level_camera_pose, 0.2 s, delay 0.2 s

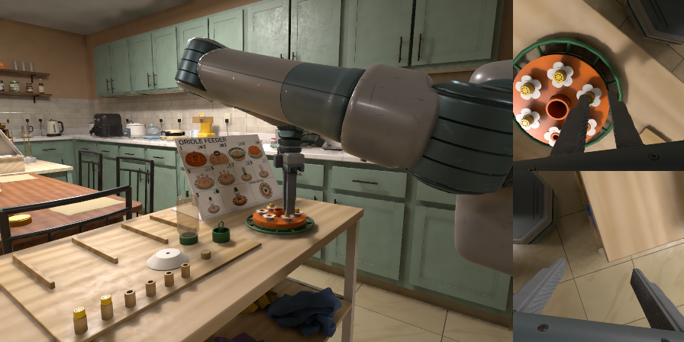R 424 146 1096, -21 97 -11, -46 0 89, 97. L 95 259 878, 0 100 0, 15 0 -99, 28. Base. Camera 1154, 0 17 99, 100 0 0
R606537524479597489454500589097 L524565469500600500515500401028 B500500500

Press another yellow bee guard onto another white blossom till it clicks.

R606537524480597489454500589097 L524569469500600500516500401028
